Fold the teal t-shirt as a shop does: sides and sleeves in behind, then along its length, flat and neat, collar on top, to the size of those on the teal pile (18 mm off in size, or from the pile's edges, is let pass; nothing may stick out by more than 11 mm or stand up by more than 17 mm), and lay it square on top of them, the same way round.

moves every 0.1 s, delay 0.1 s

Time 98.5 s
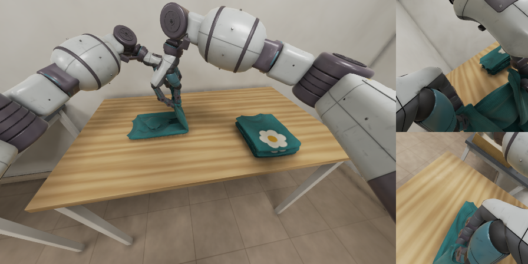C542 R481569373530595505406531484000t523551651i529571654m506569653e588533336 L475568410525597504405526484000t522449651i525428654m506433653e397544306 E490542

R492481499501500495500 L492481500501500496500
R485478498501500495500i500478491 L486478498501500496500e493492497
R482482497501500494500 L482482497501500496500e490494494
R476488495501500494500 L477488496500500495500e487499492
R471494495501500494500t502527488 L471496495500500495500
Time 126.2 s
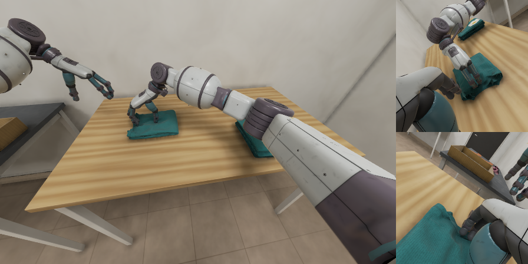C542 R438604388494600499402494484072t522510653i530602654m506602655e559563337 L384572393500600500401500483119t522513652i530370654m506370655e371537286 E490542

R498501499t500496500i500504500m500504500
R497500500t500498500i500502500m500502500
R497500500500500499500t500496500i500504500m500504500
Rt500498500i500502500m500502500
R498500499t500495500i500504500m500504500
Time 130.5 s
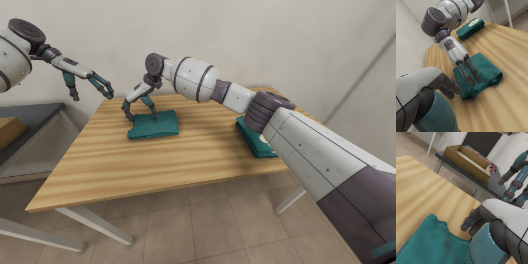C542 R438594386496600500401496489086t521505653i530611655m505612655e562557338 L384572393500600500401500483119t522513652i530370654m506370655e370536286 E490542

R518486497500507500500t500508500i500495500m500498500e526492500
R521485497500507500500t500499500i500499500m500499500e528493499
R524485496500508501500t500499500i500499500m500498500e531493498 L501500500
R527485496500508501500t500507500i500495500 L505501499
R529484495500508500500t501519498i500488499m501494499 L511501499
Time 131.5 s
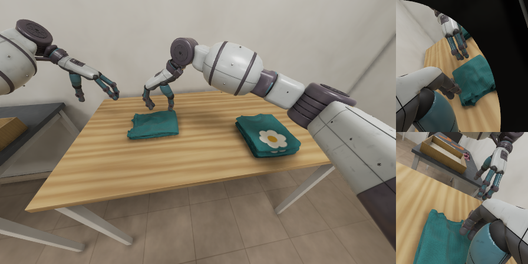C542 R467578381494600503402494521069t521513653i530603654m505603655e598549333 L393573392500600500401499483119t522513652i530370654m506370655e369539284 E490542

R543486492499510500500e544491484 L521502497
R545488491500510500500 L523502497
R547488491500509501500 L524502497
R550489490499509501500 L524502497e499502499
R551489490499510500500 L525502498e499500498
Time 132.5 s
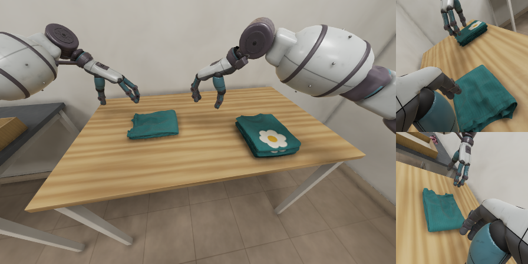C542 R520566370493600505416492554070t521513653i530603654m505603655e646543304 L418575388499600500401499483119t522513652i530370654m506370655e368541283 E490542

R551495490500508500500 L523502497
R549496490499507500500 L521502498
R547496490499507500500 L520502498
R544496491500507500500 L518502498
R542497491500506500500 L516502498
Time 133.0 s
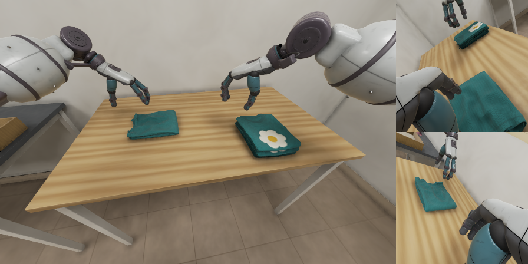C542 R546563365494600506425491566070t521513653i530603654m505603655e662540282 L430576387500600500401500483119t522513652i530370654m506370655e369543284 E490542

R538498492499505500500 L514501498
R532499493499504500500 L512501498
R519499496500503500500 L507501499e500498500
L502501500
hold
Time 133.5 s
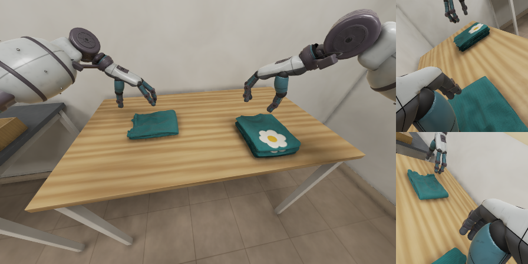C542 R562562361493600507430491571070t521513653i530603654m505603655e669539270 L436577386500600500401500483119t522513652i530370654m506370655e370543285 E490542

R499500501
hold
hold
hold
hold
hold
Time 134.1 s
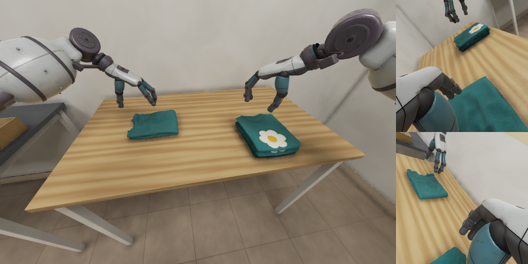C542 R562562361494600506430491571070t521513653i530603654m505603655e669539270 L436577386500600500401500483119t522513652i530370654m506370655e370543285 E490542

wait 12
L506505501
L512510501
L517515502
L518517502
L517520501
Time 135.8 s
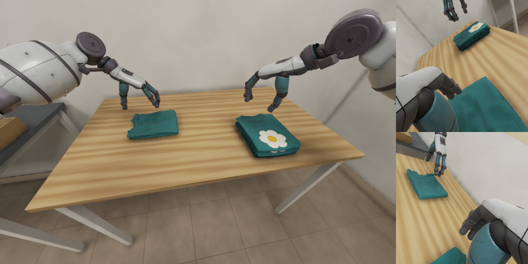C542 R562562361494600506430491571070t521513653i530603654m505603655e669539270 L441582387500600500401500484119t522513652i530370654m506370655e372546287 E490542

L515522501e503508501
L513523501501500499500e503508502
L512524501
L509524501
L507522500
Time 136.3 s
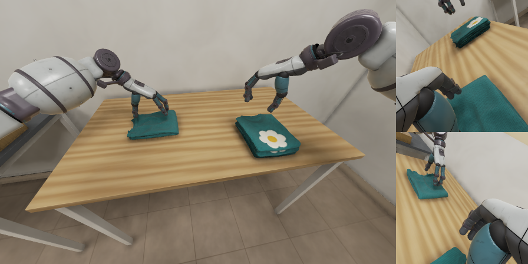C542 R562562362494600506430491571070t521513653i530603654m505603655e669539270 L449594387500600500401500483119t522513652i530370654m506370655e374552288 E490542

L504520500
L502516500
L500511500
L500507500
L500505500
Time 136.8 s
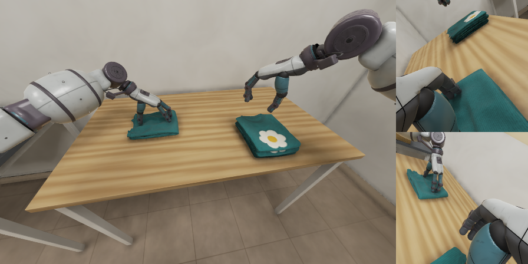C542 R562562362494600506430491571070t521513653i530603654m505603655e669539270 L450603387501600500401501483119t522513652i530370654m506370655e375556288 E490542

L500506500
L500506500e499499500
L500505500
hold
R500500500
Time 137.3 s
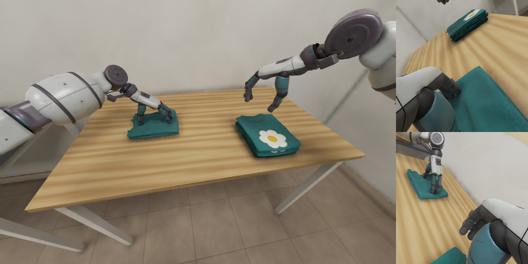C542 R562562361494600506430491571070t521513653i530603654m505603655e669539270 L451604387501600501401501483119t522513652i530370654m506369655e374556287 E490542

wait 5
Lm500501500
hold
hold
hold
hold
L502503498499498501500
L503502496499496501500
L505502495500494501500
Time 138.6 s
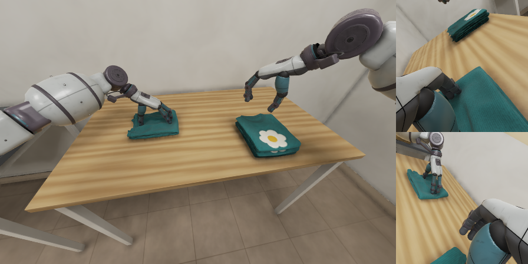C542 R562562361494600506430491571070t521513653i530603654m505603655e669539270 L451605387501600500402501481119t522513652i530370654m506370654e374556287 E490542

L506502494500493500500i499499500
L507502493500493500500
L507502493499493500500m500499500
L507502493499492500500
L507501494500493501500i501498499m501499500
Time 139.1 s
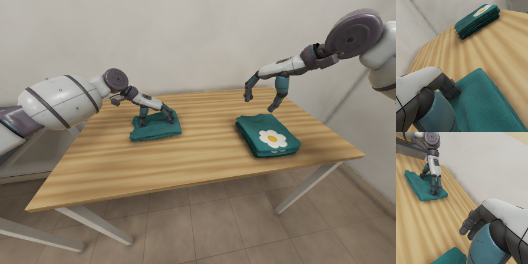C542 R562562361494600506430491571070t521513653i530603654m505603655e669539270 L455605383502600501406502467119t522514652i529371654m505371654e370556283 E490542

L506501494500494501500
L505502495499495500500t500500499
L502502497499497500500i501495498m500499500
hold
Lt500498501i501494498
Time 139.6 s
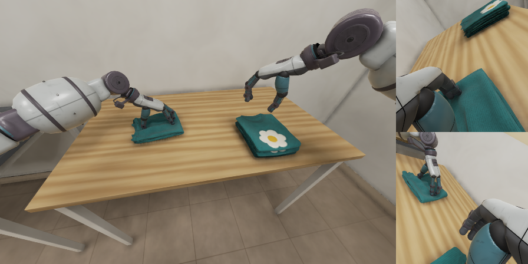C542 R562562361494600506430491571070t521513653i530603654m505603655e669539270 L456604382502600501408502460119t521513651i530373654m506370654e368555281 E490542

Lt501496502i501493498
Lt501494502
Lt501496501m500499501
Lt501498500
Li500502501
Li500503501
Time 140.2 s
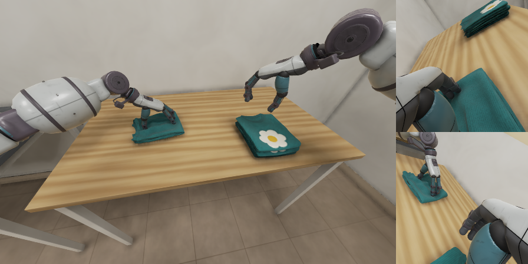C542 R562562361494600506430491571070t521513653i530603654m505603655e669539270 L456604382502600501408502460119t522509652i530367652m506369655e368555281 E490542

hold
hold
Li500501501m500500499
hold
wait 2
Li499499500
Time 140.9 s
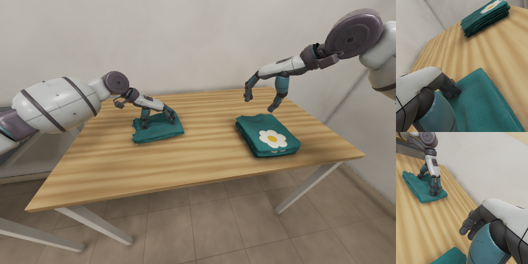C542 R562562361494600506430491571070t521513653i530603654m505603655e669539270 L456605381502600501408502460118t522509652i530371654m506369654e368555281 E490542

Lm501501501
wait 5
Li501500500m500501500
hold
hold
hold
hold
Li500501500
hold
hold
hold
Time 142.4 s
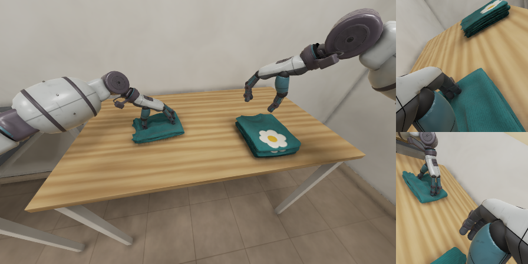C542 R562562361494600506430491571070t521513653i530603654m505603655e669539270 L456604382502600501408502460118t522509652i530371653m506370654e368555281 E490542

Li500501500
Li500503501
Li500504501
Li499505502
Li499506502
Li499506502m499500500
Li500505501
Li500504501
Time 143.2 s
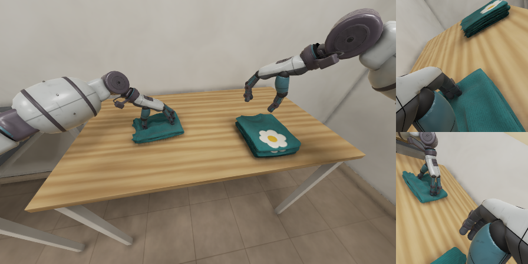C542 R562562361494600506430491571070t521513653i530603654m505603655e669539270 L456604382502600501408502460115t522509652i529376655m506370654e368555281 E490542

hold
hold
Li501503500m500499500
Li501502500
Lt500499500
hold
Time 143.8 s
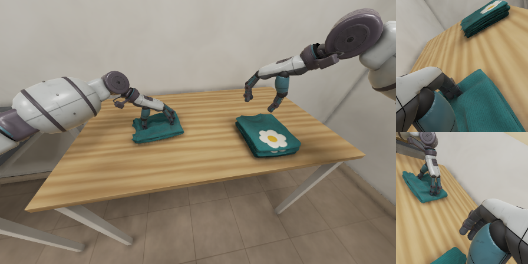C542 R562562361494600506430491571070t521513653i530603654m505603655e669539270 L456604382502600501408502460113t522508652i530379656m506370654e368556281 E490542

Li500503501m501499500
Li500504501
hold
Li500504501
Li500504501
hold
Li500504501m499499500
L501502499500499501500
L503502497500497501500
L504502495500496501500
L505502494499495500500i501502500e496495496
L505502493499494500500
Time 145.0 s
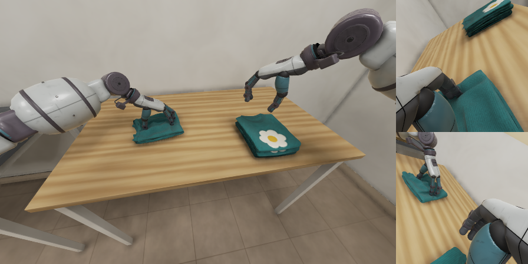C542 R562562361494600506430491571070t521513653i530603654m505603655e669538270 L458604380501600501410502456112t522508652i529381656m506370654e367554280 E490542

L505502493500494501500i501500500
L505502493500494501500
L505502494499495500500
L503502496499497500500t501500500
hold
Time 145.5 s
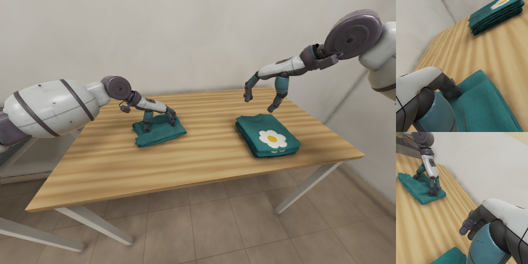C542 R562562361494600506430491571070t521513653i530603654m505603655e669539270 L460605377501600501415502447113t522508652i530381656m505369654e365554278 E490542

hold
Lm501500500
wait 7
Lm500501500
hold
L500502501
L499502502500501501500m499500501
L498502503500502501500
L497502505499502500500
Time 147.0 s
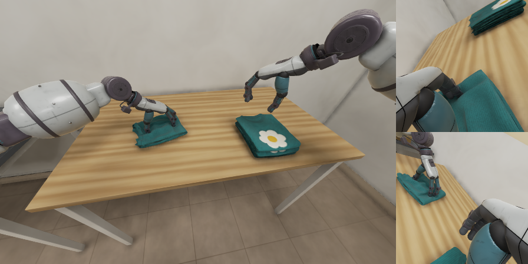C542 R562562361494600506430491571070t521513653i530603654m505603655e669539270 L460605377501600501415502447113t523509652i530381656m506370655e365554278 E490542

L497502506499502500500
L497502505500502501500t501500500i499500500
L497502505500502501500
L497502505499502501500m500500499
L498502504499502500500
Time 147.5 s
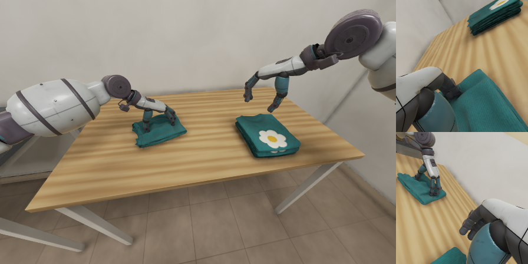C542 R562562361494600506430491571070t521513653i530603654m505603655e669539270 L459605380501600501413502451113t524509652i530380656m506370655e366554280 E490542

L498502504
L498502503500501501500
hold
Lt501500500m499499500
hold
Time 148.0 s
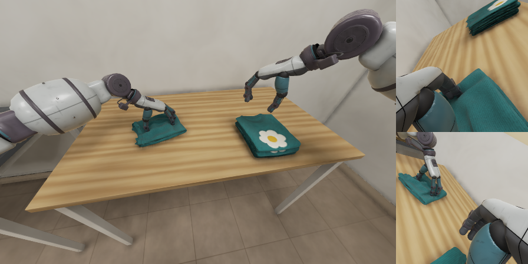C542 R562562361494600506430491571070t521513653i530603654m505603655e669539270 L458605381501600501412502453114t525509652i529379656m506370654e367555280 E490542

hold
Lm500499500
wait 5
Li499500500
hold
hold
L499498500i500501500
L499494500m501499500
L500491500t498502500
L500490500t497504500i501498499m500500501
L500490500t497504500i501492498m500501500
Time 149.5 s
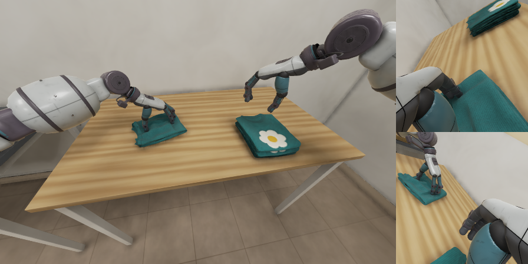C542 R562562361494600506430491571070t521513653i530603654m505603655e669539270 L458602381501600501412501452115t524510652i529380656m506369654e367554280 E490542

L500490501t498491501i501498499m500503500e500491502
L498489501500501500500t499486502i500504500m500506500e500492502
L496487501500502500500t500485501i500510500m500508500e499494500
L493486501500502500500t500488500i500510500m500510500
L490484502500502500500t500490500i500510500m500510500
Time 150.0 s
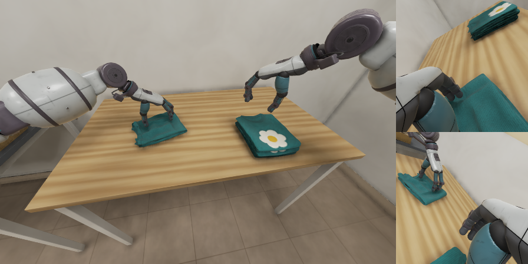C542 R562562361494600506430491571070t521513653i530603654m505603655e669539270 L456595381501600501411501454093t522496654i530385655m506378655e367550281 E490542

L486484502500503500500t500496500i500510500m500511500
L483485502499504500500t500495500i500505500m500511500
L479486503499504500500i500505500m500511500
L476487503500503501500m500505500
L472489503500503501500t500502500i500501500m499500500e495493495
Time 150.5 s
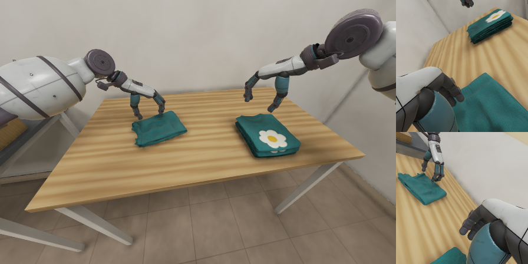C542 R562562361494600506430491571070t521513653i530603654m505603655e669539270 L448588382501600500408501460073t522488653i530395655m506394655e366548280 E490542

L469491503499504500500t500495500i500504500m500502500e496494496
L468493504499503500500t500500499i500501500m500502500e496497495
L469495504500503501500t500497500i500503500e496497495
L471497503500503501500t500501500i500499500m500501500
L476498502
